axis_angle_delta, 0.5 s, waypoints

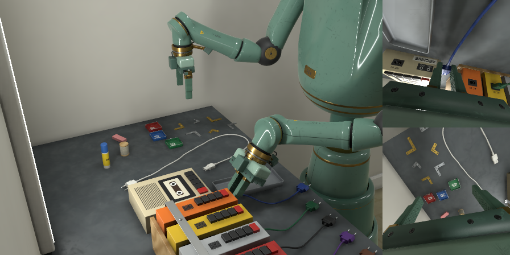R 448 -271 975, 0 0 -100, 0 100 0, 110. L 431 149 828, 57 10 -82, -17 99 0, 18. Base. Camera 757 1024 1548, -22 -85 -48, -96 26 -3

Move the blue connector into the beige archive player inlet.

right position: 0.0 0.0 0.0
left position: 1.0 -5.8 -0.6; rotation: -0.97 0.09 -0.21 0.2; gripper: 0.0
base: 0.0 0.0 0.0
